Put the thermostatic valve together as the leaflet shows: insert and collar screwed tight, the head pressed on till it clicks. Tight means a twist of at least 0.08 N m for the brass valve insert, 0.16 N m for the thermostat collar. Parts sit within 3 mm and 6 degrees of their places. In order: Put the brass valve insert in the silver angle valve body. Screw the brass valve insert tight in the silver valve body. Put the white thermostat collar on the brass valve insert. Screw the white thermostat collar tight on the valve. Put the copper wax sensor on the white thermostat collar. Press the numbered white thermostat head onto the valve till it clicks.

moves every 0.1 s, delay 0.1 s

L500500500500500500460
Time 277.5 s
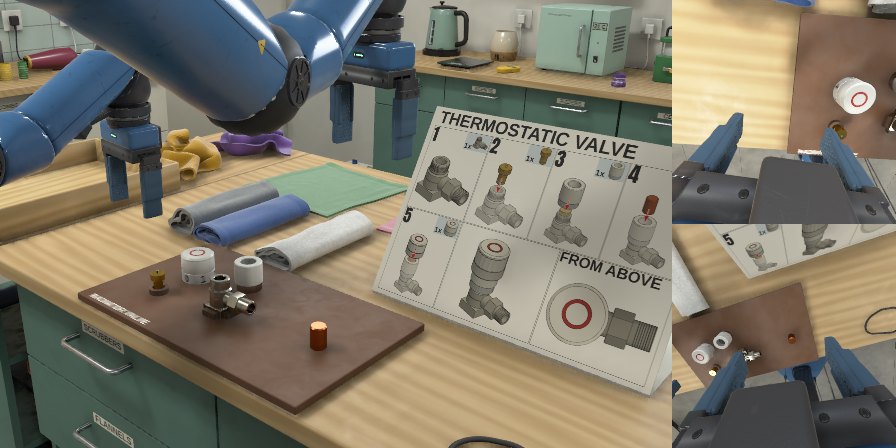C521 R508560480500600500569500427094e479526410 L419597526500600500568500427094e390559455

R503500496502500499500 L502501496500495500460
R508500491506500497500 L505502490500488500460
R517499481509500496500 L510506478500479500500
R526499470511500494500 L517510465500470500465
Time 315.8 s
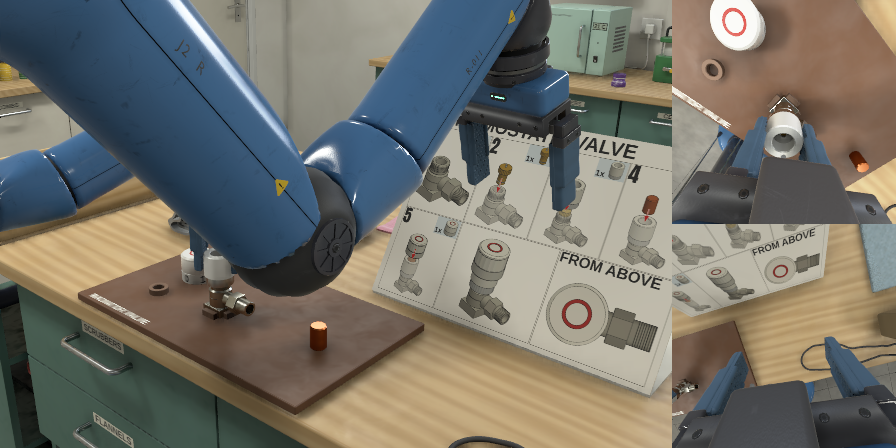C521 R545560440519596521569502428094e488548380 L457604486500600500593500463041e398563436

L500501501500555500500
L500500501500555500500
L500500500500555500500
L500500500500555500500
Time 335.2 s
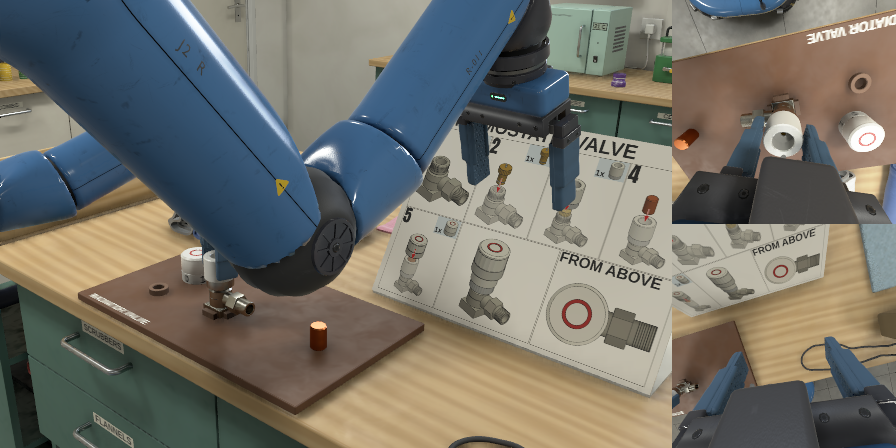C521 R545560440519596521569502428094e488548380 L457605487500600500453500588041e398563436

hold
L499500500500504500500
L499500500500524500500
L500500500500544500500
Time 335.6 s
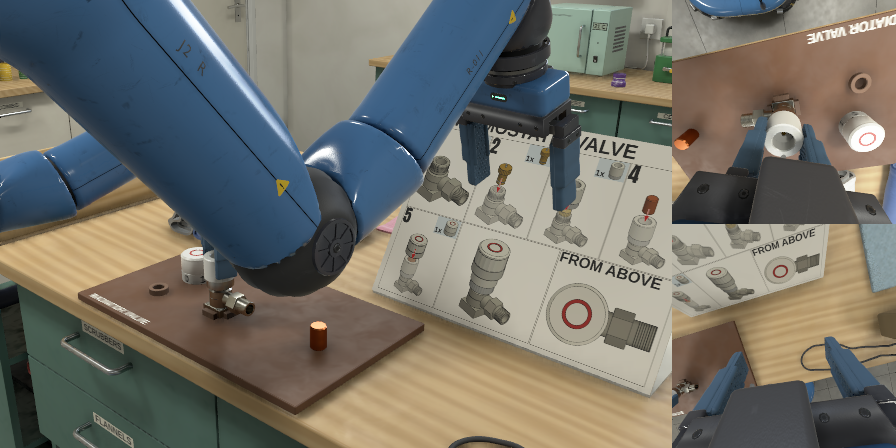C521 R546560440519596521569502428094e488548380 L457605486500600500459500591040e398563436

L500500500500553500500
L499500500500555500500
L499500500500555500500
L499500501500555500500
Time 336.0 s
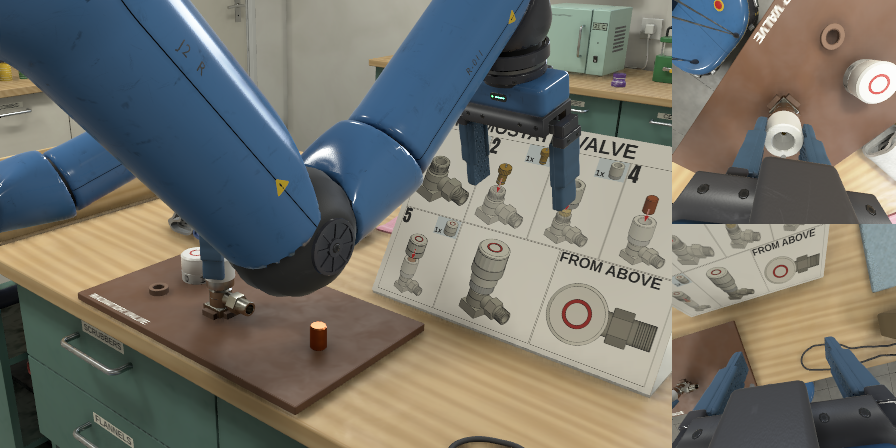C521 R546560440519596521569502428094e488548380 L457605486500600500537500593040e398563436

L499500501500554500500
L500500501500554500500
L500500501500555500500
L500500501500555500500
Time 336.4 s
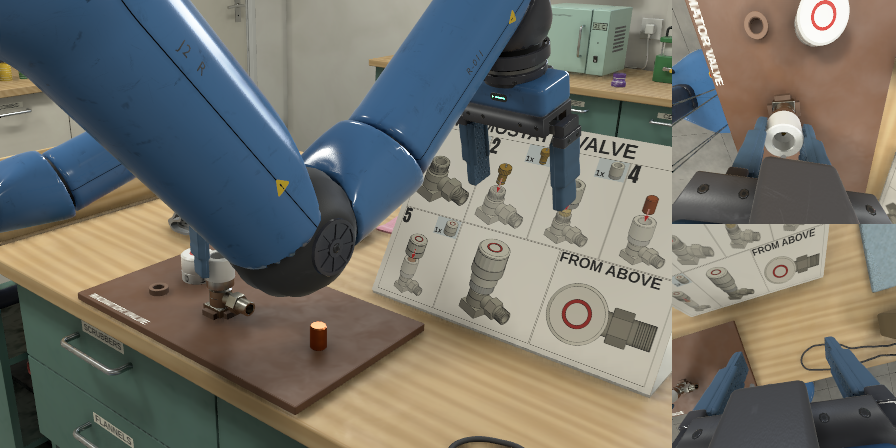C521 R545560440519596521569502428094e488548380 L457605486500600500594500535040e397563436

L500500501500555500500
L500500501500555500500
L500500501500555500500
L500500501501555500500
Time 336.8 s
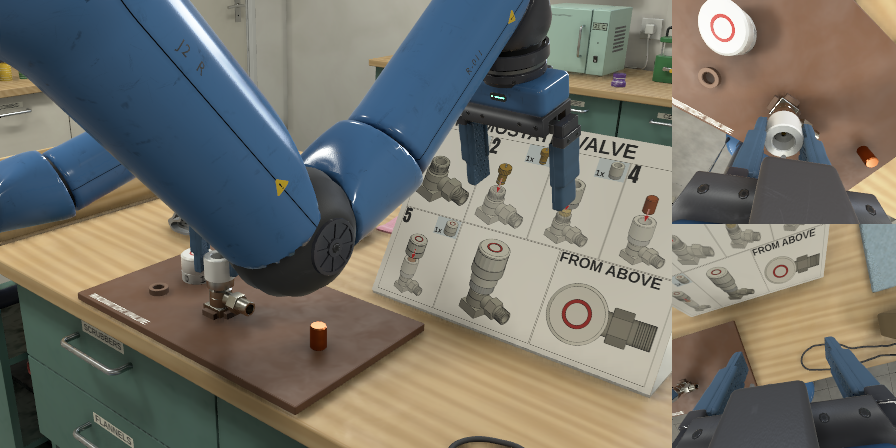C521 R545560440519596521569502428094e488548380 L457605486500600500589500454040e398563436

L500500501501555500500
L500500501500555500500
L500500501500555500500
L500500500501555500500
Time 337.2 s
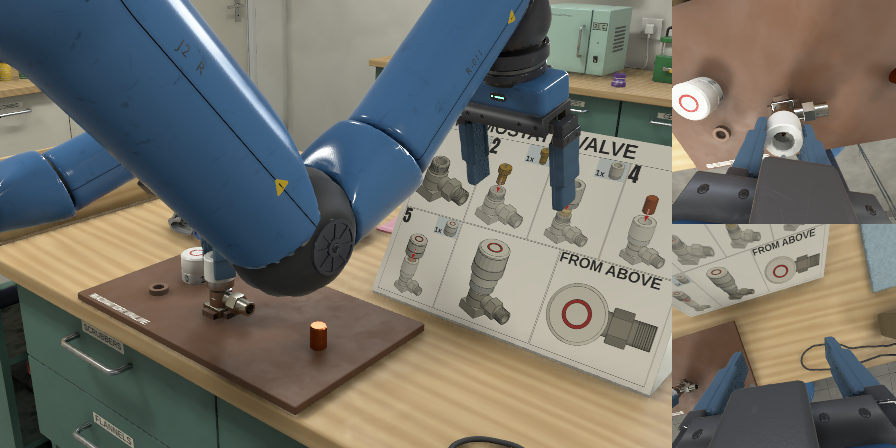C521 R545560440519596521569502428094e488548380 L457605486500600500525500403040e398563436

L500500500501555500500
L500500500500555500500
L500500500500555500500
L500500500500555500500
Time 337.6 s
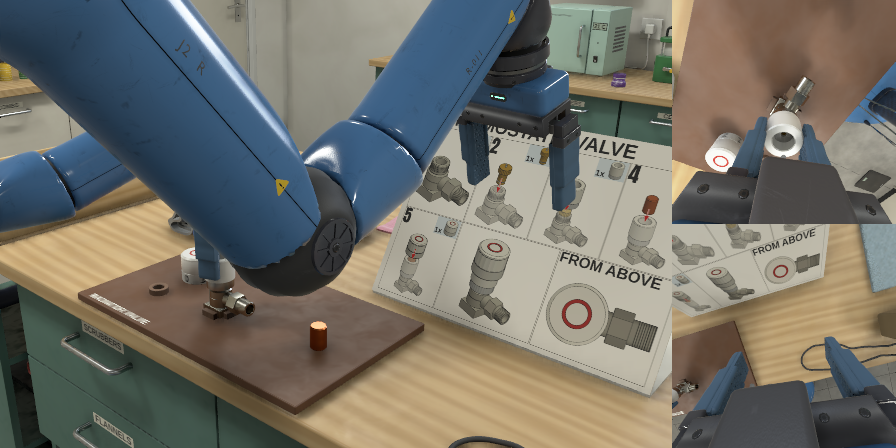C521 R545560440519596521569502428094e488548380 L457605486500600500445500417040e397563436

L500500500500555500500
L500500500500555500500
L500500500500555500500
L500500500500555500500
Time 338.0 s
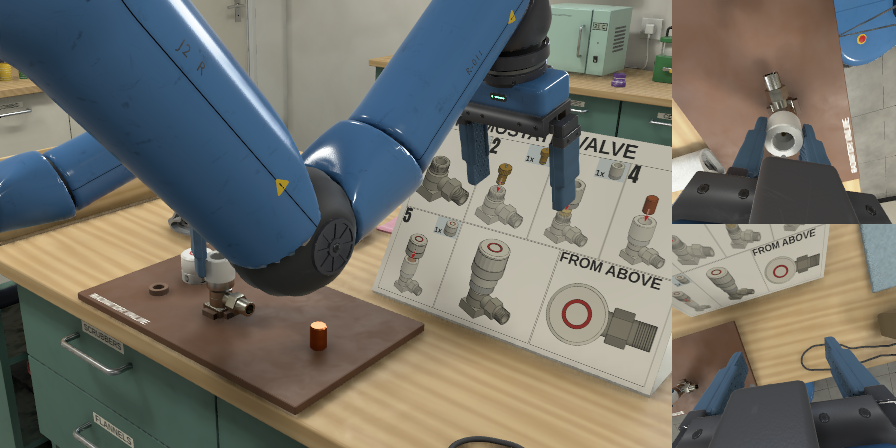C521 R546560440519596521569502428094e488548380 L457605487500600500401500486040e398563436

L500500500500555500500
L500500500500551500514
L500500500500531500512
L500500500500511500500
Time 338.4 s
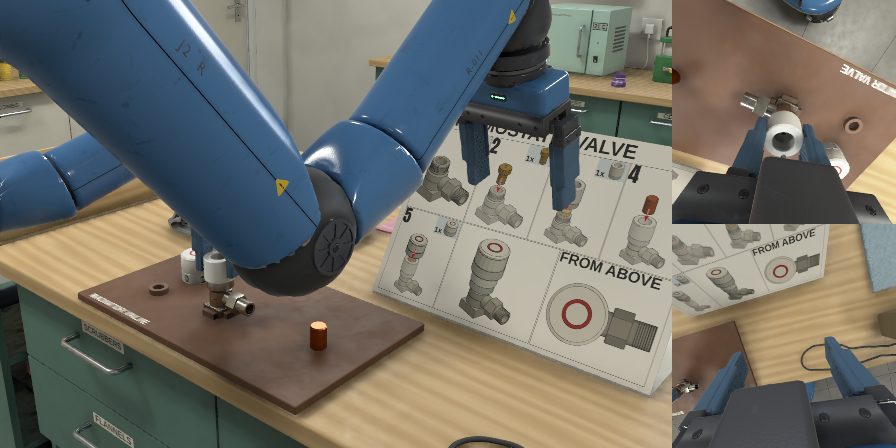C521 R546560440519596521569502428094e488548380 L457605487500600500419500558040e398563436

hold
hold
hold
hold
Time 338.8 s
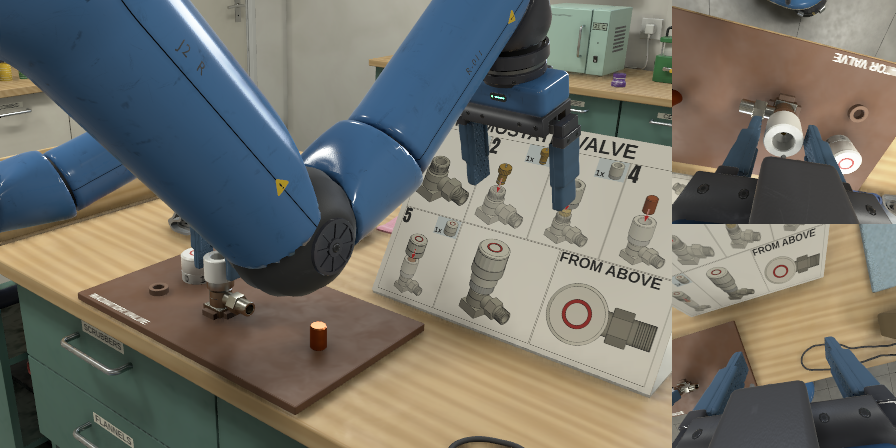C521 R546560440519596521569502428094e488548380 L457606487500600500421500562052e398563436

hold
L499500499500475500500
L499500500500451500500
L500500500500443500500
L500499500501443500500
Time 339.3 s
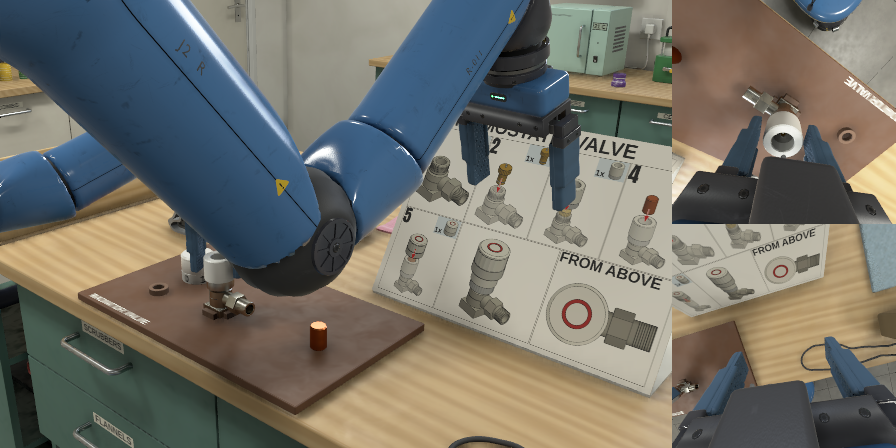C521 R545560440519596521569502428094e488548380 L457606487500600500400500508052e398563436

L500499500501443500500
L500500500500442500500
L500500500500442500500
L500500500500442500500
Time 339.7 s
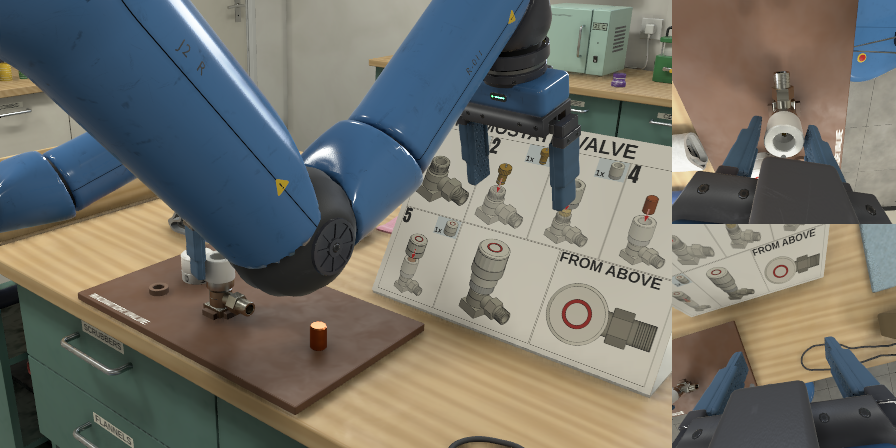C521 R546560440519596521569502428094e488548380 L457606487500600500430500428052e398563436

L500500499500443500500
L500499499500443500500
L500499500500443500500
L500500500500446499495
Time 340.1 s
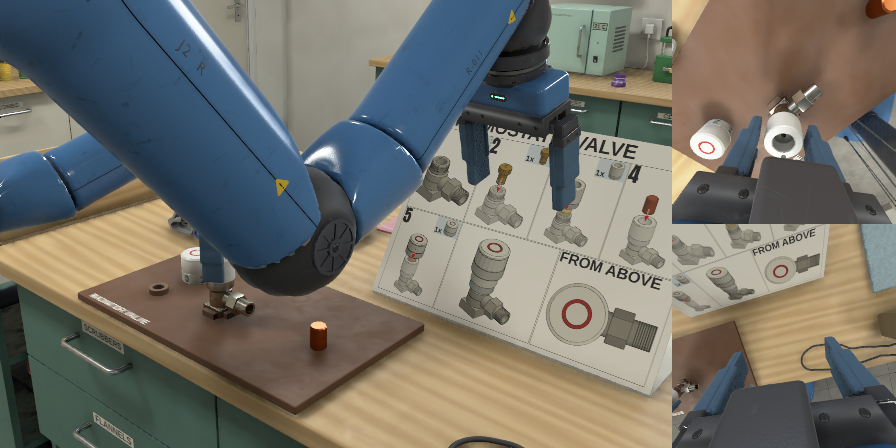C521 R545560440519596521569502428094e488548380 L457605487500600500510500401052e398563436

L499500500500466499500
hold
hold
hold
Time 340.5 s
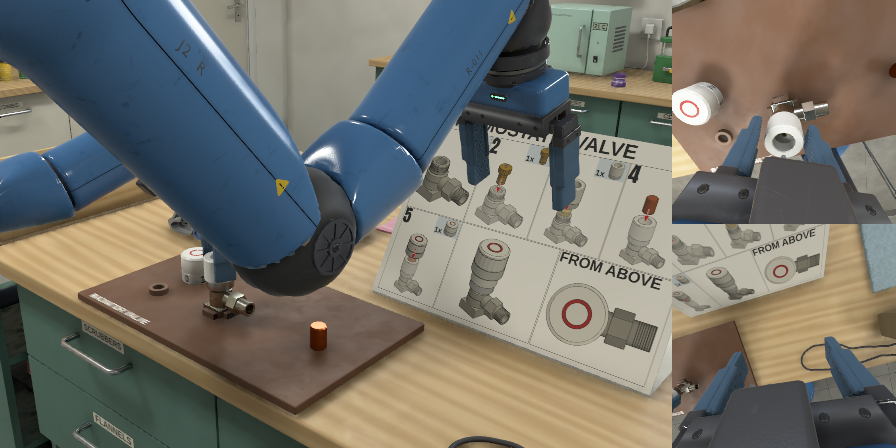C521 R545560440519596521569502428094e488548380 L457606487500600500539500408047e397563436

L500500500500500500495
hold
L500500500500500500495
hold
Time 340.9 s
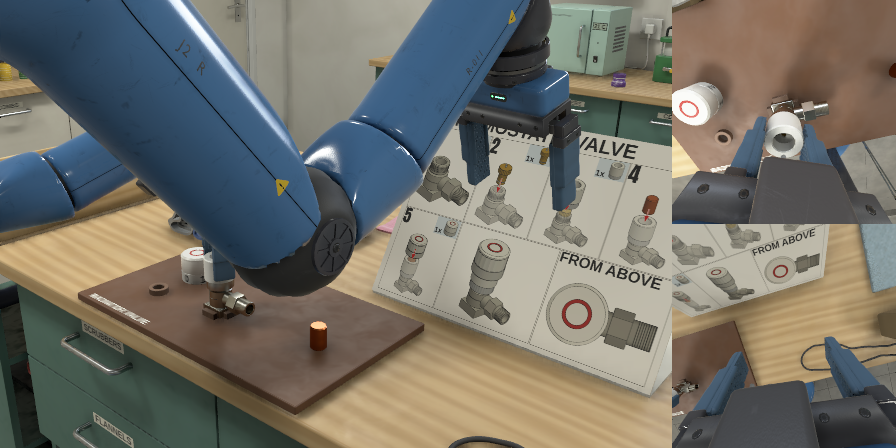C521 R546560440519596521569502428094e488548380 L457606486500600500539500408041e397563436

hold
L500499500500504500500
L500499500500523500495
L500500500500544500500
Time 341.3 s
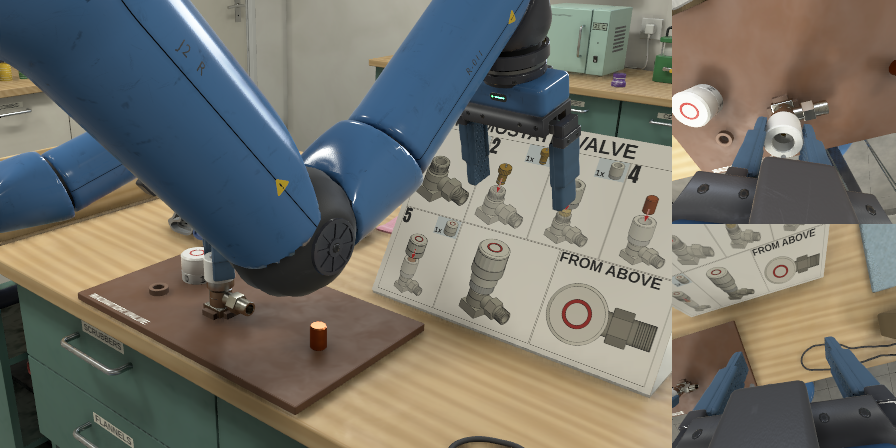C521 R546560440519596521569502428094e488548380 L457606486500600500525500403041e397563436

L500500500500554500500
L500500500500555500500
L500500500500555500500
L500500500500556500500
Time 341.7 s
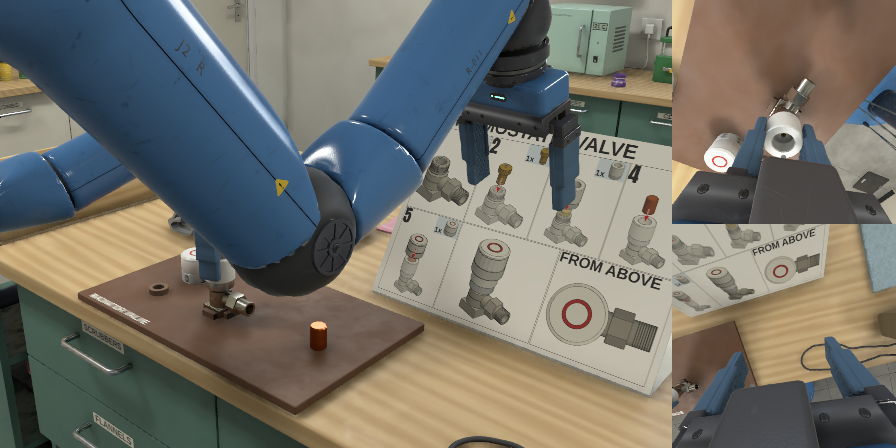C521 R545560440519596521569502428094e488548380 L457606486500600500446500416041e397563436

L500500500500556500500
L500500500500555500500
L500500500501555500500
L500499500501552500505
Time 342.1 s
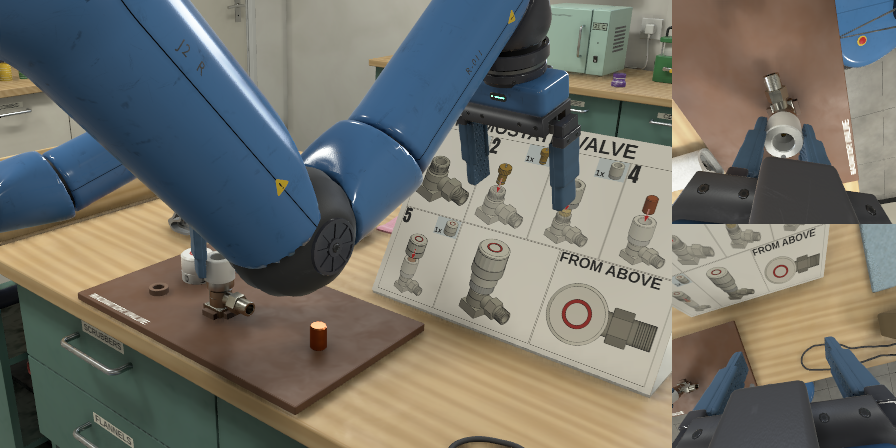C521 R545560440519596521569502428094e488548380 L457606486500600500401500484040e397563436

L500499500500533500500
L500500500500513500500
L500500500500503500505
hold
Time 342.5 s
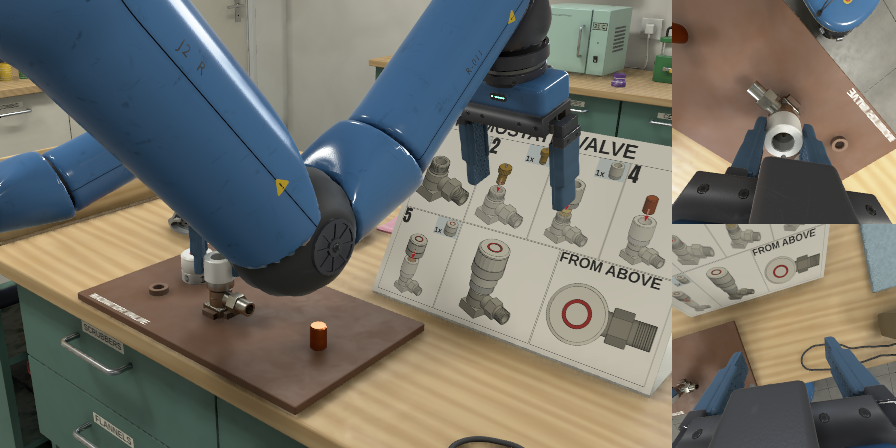C521 R545560440519596521569502428094e488548380 L457606486500600500401500513041e397563436

L500500500500501500505
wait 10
L500501500500501500514
hold
hold
hold
hold
hold
